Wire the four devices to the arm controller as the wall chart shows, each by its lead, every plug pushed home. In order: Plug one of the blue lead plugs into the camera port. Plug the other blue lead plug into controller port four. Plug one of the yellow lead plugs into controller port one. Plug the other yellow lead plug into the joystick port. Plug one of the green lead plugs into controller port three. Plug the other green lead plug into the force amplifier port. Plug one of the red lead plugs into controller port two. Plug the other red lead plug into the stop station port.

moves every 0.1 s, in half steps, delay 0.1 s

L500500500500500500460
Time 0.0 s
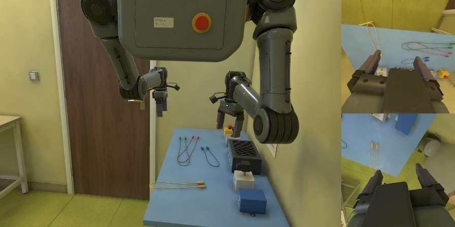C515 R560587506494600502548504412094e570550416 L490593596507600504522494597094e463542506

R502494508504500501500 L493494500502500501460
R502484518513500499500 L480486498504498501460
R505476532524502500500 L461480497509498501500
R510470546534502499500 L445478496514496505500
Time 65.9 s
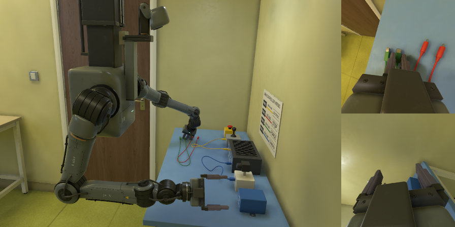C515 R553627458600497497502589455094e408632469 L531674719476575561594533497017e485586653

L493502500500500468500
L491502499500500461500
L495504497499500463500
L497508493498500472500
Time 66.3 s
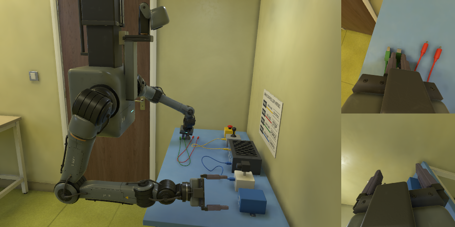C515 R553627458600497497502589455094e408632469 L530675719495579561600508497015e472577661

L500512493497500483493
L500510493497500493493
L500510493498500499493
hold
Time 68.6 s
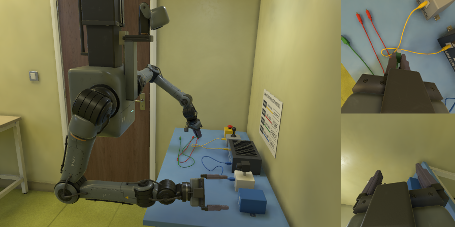C515 R553627457600497497502589455094e408632469 L556653666542586528554501416014e469548666

L552494407499550494500
L552498407499550494500
L552500407502550494500
L555504409501548491500
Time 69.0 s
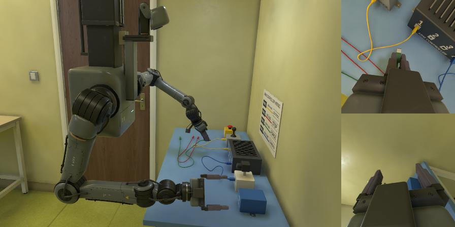C515 R553627457600497497502589455094e408632469 L568652646553585509518499402014e469558666

L555510414501546491500
L552516429501538491500e516570484
L546520444500528493500e520560482
L535522466499516494500
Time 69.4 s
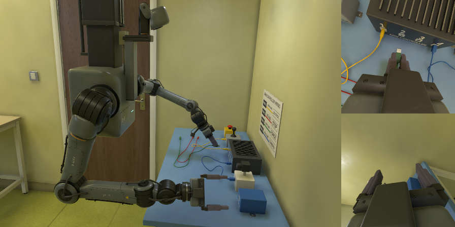C515 R553627457600497497502589455094e408632469 L578654631558581495492500400014e473573662

L525522485
L512516496
hold
hold
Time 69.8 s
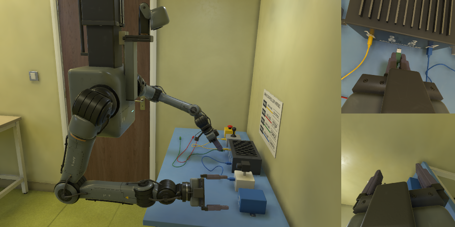C515 R553627457600497497502589455094e408632469 L582658627559580492487499401014e474579660

hold
L500506490501502498500
L502512480
L502520470
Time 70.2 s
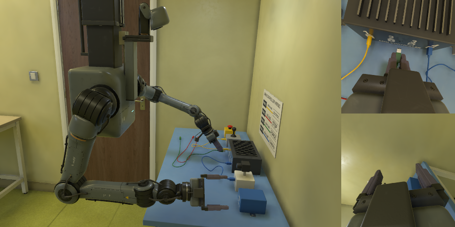C515 R553627457600497497502589455094e408632469 L582660625559580492486500401014e475580659

L504524466
L505524467
L507520468
L510514475
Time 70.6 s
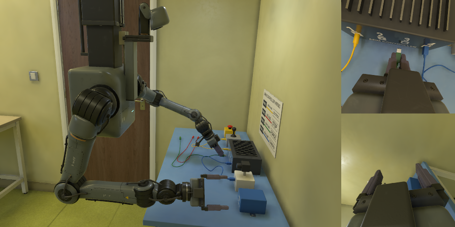C515 R553627457600497497502589455094e408632469 L583665618559580492486500401014e477587656

L513508485
L515504493
L515502496
L517500497
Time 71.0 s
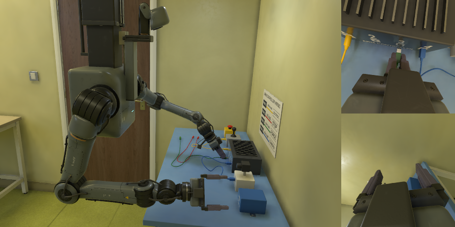C515 R553627457600497497502589455094e408632469 L586666616559580492486500401014e479590654

L516500499
L517500497
L519498496
L521494498501498496500
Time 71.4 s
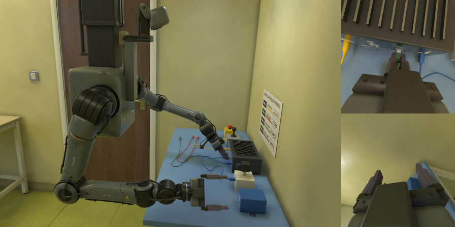C515 R553627458600497497502589455094e408632469 L590666615559580492486500401014e481592652

L527490497498498492500
L528486498497500491500
L534482497497500491500
L534482497
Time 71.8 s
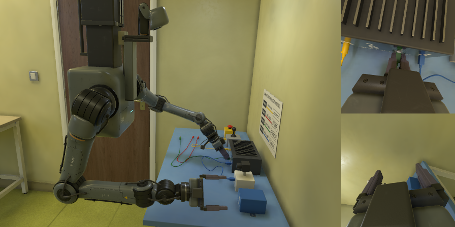C515 R552627458600497497501589455094e408632469 L591666615560579492486500401014e482593650

L527484497
hold
L524486497500500493500
L513492499499500497500
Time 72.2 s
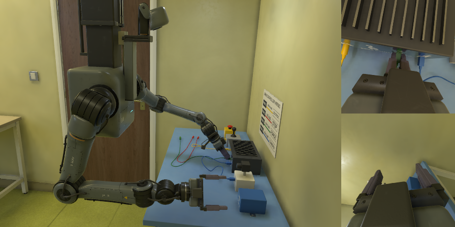C515 R552627458600497497501589455094e408632469 L591666615560580492487500401014e483593650

L502498501500500500500
L497502501500500500500
L494504501502500501500
hold
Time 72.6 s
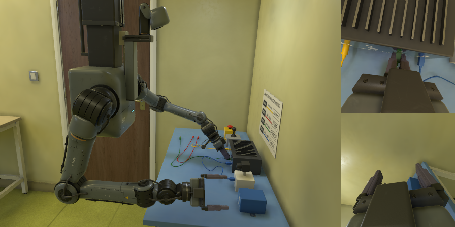C515 R553627457600497497502589455094e408632469 L591666615559580492487501401014e482593651

hold
hold
L497502501
L500500500502500501516
hold
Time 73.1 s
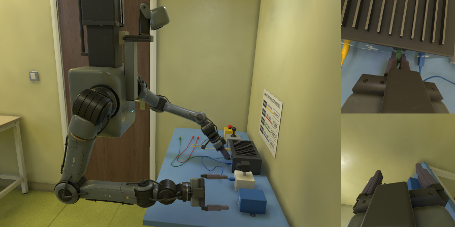C515 R553627457600497497502589455094e408632469 L591666615559580493487501401014e482593651

hold
hold
hold
hold
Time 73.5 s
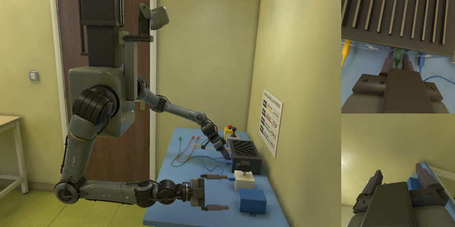C515 R553627457600497497502589455094e408632469 L591666615559580493487501401030e482593650

R497500501 L497498501
R486498503 L489488502
R471496504500498500500 L479478505
R451498508 L465468515499496502500
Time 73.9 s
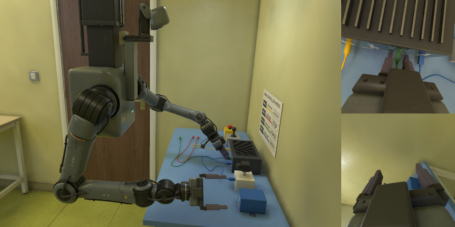C515 R549626458600497498502589455094e405631469 L588663616559580493487501401030e481590653

R436498509500498500500 L455460527498488503488
R417502511500496500500 L446460550497478508500
R409504513500496500500 L443464572495470511500
R416502510500496500500 L445472584494462513500
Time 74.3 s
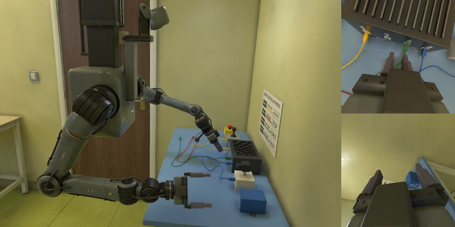C515 R530627461600497500503589455094e388622469 L576654629555584502506498400018e474578660

R430502510 L449478591496458512500
R448502505499498497500 L454484595498456511500
R462502506 L456488596498454511500
R481500504 L457490597499452509500
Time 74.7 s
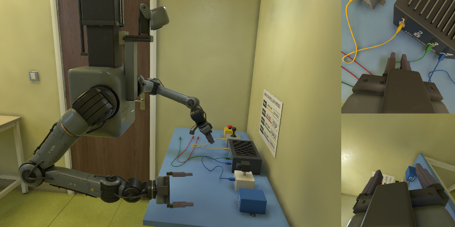C515 R520627462600496502504589455094e377613469 L566651650545588517539498408018e470565664

L458492600500450507500
L460494601503450507500
L460496601504450505500
L461496599505450503500
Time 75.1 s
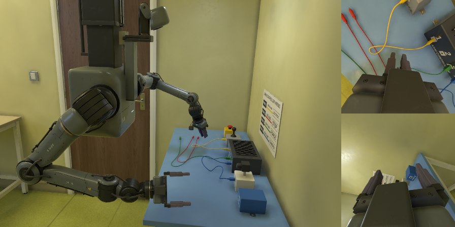C515 R520627462600496502504589455094e376612469 L559650669533589531567501426018e470557665

L462496600506450502500
L462498600508450498500
L462500600509450497500
L462500600511450495500
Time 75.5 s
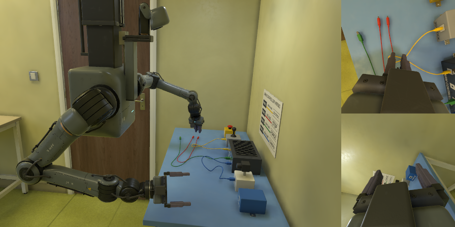C515 R520627462600496502504589455094e376612469 L550649694517586547592503461018e470559665

L466498598513452495500
L472500587513458495500
L476500573512464494500
L480500557511474495500
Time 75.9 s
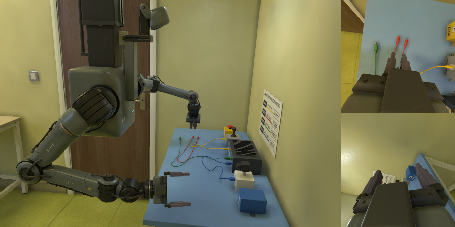C515 R520627462600496502504589455094e376613469 L544649713505581558600501491018e471565664

L487500540507482497500
L494500520504490498500
hold
L500500500502500501500
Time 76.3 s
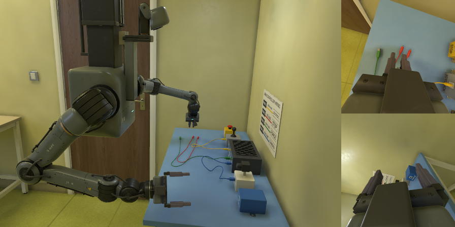C515 R520627462600496502504589455094e376613469 L542649716502580560600500497018e472568664

hold
hold
B499500500
B490500500
B476500500
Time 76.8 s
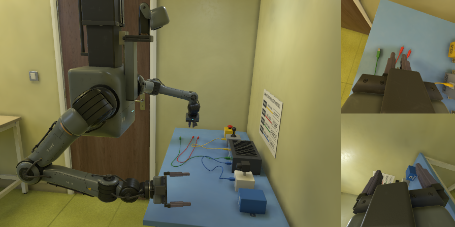C515 R519627462600496502504589455094e375613469 L542649716502580560600500497018e471568664

B462500500
B457500500
B463500500
B479500500
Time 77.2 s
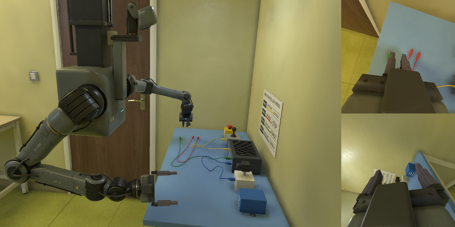C515 R503627465600497502504589455094e358612472 L525650719501580560600501497018e454568666

hold
hold
hold
hold
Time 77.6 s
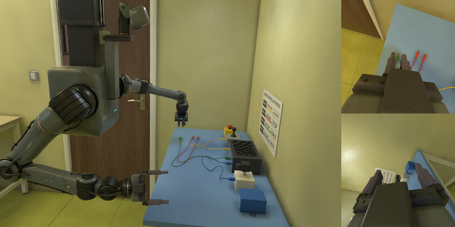C515 R501627465600496502504589455094e357613472 L524649719502580560600500497018e453568666

hold
hold
hold
L496510502501500488500
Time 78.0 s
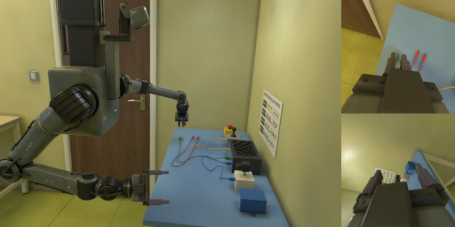C515 R501627465600496502504589455094e357613472 L523649719502580560600500497018e453568666

L493518503501500477500
L492518502501500481500
L496514499499500487500e488484504
L502512497498500489500e488492504
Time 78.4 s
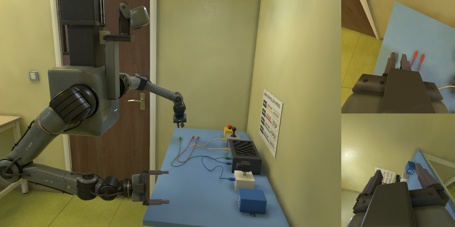C515 R500627465600496502504589455094e357613472 L522653719511579561599488497018e449560668

L499516497500500490500e488496504
L499514497501500488500e486502503
L498512499501500488500
L496510502500502490500
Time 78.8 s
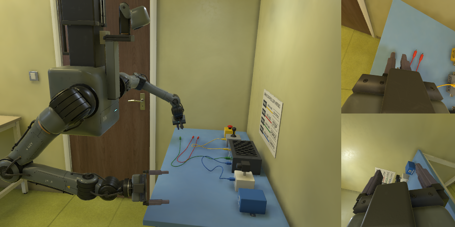C515 R500627465600496502504589455094e357612472 L522655719517578561598480498018e446560669

L499510502500502490500
L496512502500500490500
L496534502500500483500e459542496
L493562503499500473500e442568489
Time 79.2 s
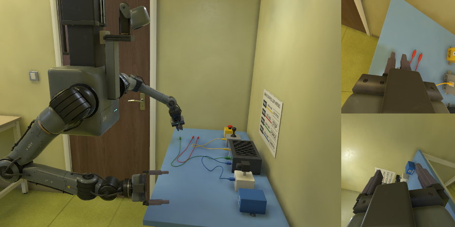C515 R500627465600496502504589455094e357612472 L522658719524576560596472497018e438567669

L491570499499500477500e453572484
L495560497499500487500e478564482
L503540499e491548484
L503528499e496534488
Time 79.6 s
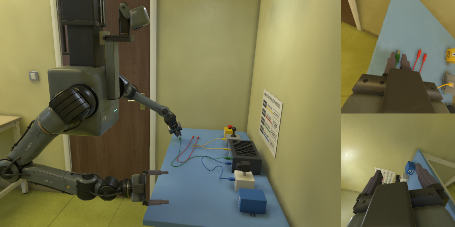C515 R500627465600496502504589455094e357612472 L520671719534573560591459498018e432581665

L506516499e501522491
L506510499
L506510499499500504500
L506510499498500506500
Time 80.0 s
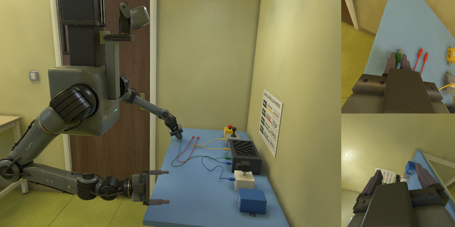C515 R501627465600496502504589455094e357612472 L523673719534572560591459498019e433584664

L508510498499500509500
L509508497500500514496
L509506497
hold
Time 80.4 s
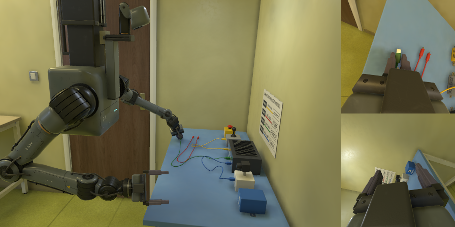C515 R500627465600496502504589455094e357612472 L524674719528575560594466498018e437586663

L503504499500500500500
L503504499499500502497
L504502501499500512500
L507502500501500527500
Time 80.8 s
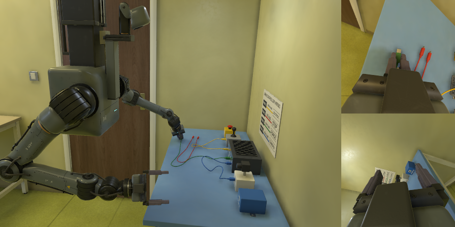C515 R500627465600496502504589455094e357612472 L524674719526576560595469498014e439587662

L507502497501500537496
L506504495500500539509
L503508495498500530500
L502512494499500519490
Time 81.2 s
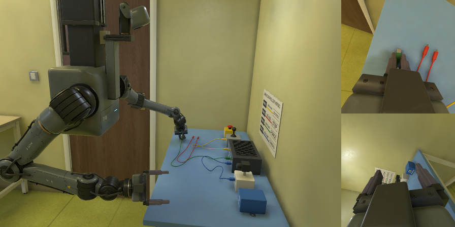C515 R500627465600496501504589455094e357612472 L526675719506579560600494498014e451592658

L500512493
L499512494499500502500
L498508496
hold
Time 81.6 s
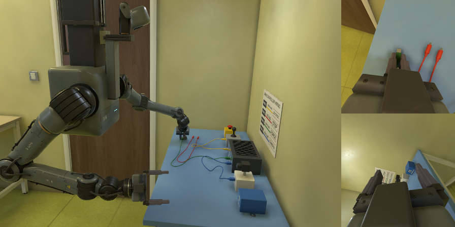C515 R500627465600496502504589455094e357612472 L526675718502579561600500498014e453593656

hold
L497492493
L499474487497504501500
L504458473496508499500
